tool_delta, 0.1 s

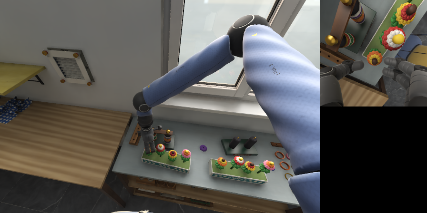R -74 748 409, -1 100 0, 27 0 -96, 46, tips 0 -35 160, 15 33 161, -15 33 161. Base. Head 10 45. Camera 1666, 0 71 70, 100 0 0

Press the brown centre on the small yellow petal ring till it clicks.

R504508465500500500503t500498500i500502500m500502500 B500500500 E500500
